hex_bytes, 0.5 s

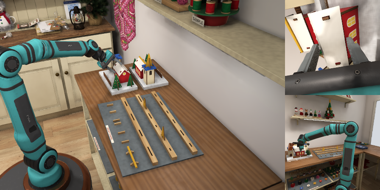R -177 779 1539, 65 71 27, -65 71 -27, 58. Base. Camera 893, -1 54 84, 100 2 0

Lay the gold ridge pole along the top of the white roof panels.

84B7B5526800800800807800800800
